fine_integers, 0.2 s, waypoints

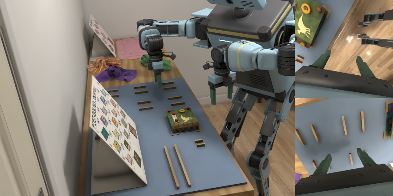R 391 -298 105, 0 0 -100, 57 82 0, 80. L 351 59 104, 0 0 -100, -97 26 0, 80. Base. Camera 1410 803 763, -58 -68 -44, -73 68 -9
39068,-29778,10472,-9373,-29977,-44,7954,35150,5885,10388,-19083,24923,-65,8016,0,0,0

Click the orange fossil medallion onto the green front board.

39066,-29762,10515,-9449,-30007,-18,7954,35065,6062,10357,-19246,24758,-50,8016,26,46,-4
